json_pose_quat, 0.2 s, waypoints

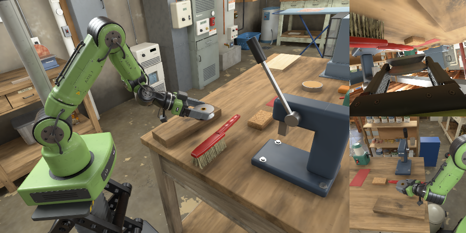R 498 160 1027, 90 7 -43, -8 100 0, 77. Camera 446 -574 1451, -7 86 -51, 99 0 -13
{"arm": {"position": [0.498, 0.160, 1.027], "rotation": [0.535, -0.031, 0.844, 0.021], "gripper": 0.077}}

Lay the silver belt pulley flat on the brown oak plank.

{"arm": {"position": [0.468, 0.206, 1.013], "rotation": [0.537, -0.039, 0.842, 0.025], "gripper": 0.067}}
